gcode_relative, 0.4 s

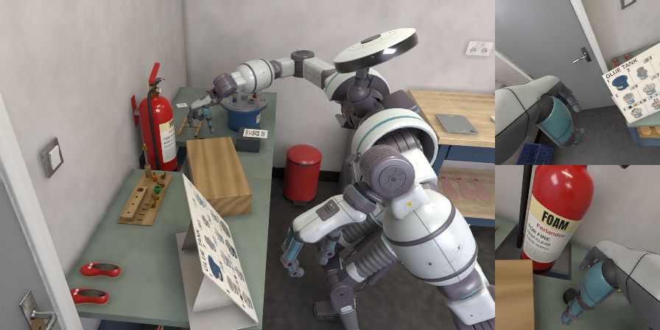R 683 -495 118, 1 0 -100, 87 -50 1, 66, tips 21 -3 155, 21 112 154, 9 54 93. L 416 593 383, 0 0 -100, -97 -26 0, 40, tips 21 -27 153, 30 -88 155, 6 -88 154. Base. Camera 605 1150 1006, -7 -83 -56, -100 7 3

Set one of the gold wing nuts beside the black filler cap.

T1 G91 G1 X2.3 Y88.9 Z37.8 A-0.6 B-1.6 C-1.7 S47.6
T1 M100 (thumb) 0.1 9.0 -0.1
T1 M100 (index) 0.2 -14.0 0.0
T2 G91 G1 X0.0 Y0.0 Z0.0 A0.0 B0.0 C0.0 S40.6
